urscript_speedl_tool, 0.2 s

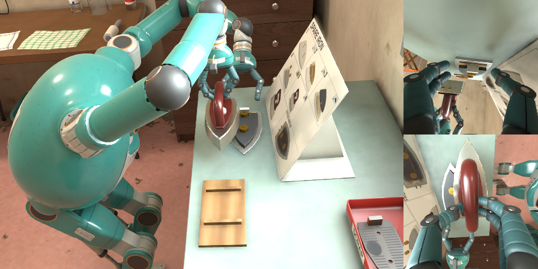R -16 672 1106, 0 100 0, -100 0 6, 18, tips 0 -17 144, 12 18 146, -12 18 146. L 56 787 1266, -8 64 -76, 100 6 -5, 76, tips 0 47 146, 12 -46 146, -12 -46 147. Base. Camera 830, -6 59 81, 100 9 0

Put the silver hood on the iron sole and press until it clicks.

speedl(in_tool([-0.071, -0.096, 0.005, -0.02, 0.06, 0.04]), a=5) # right
rq_move(249) # right
set_thumb([0.000, 0.000, 0.000]) # right
set_index([0.000, 0.000, 0.000]) # right
set_middle([0.000, 0.000, 0.000]) # right
speedl(in_tool([0.000, 0.000, 0.000, 0.00, 0.00, 0.00]), a=5) # left
rq_move(101) # left
set_thumb([0.000, 0.000, 0.000]) # left
set_index([0.000, 0.000, 0.000]) # left
set_middle([0.000, 0.000, 0.000]) # left
set_base([0.000, 0.000, 0.00])
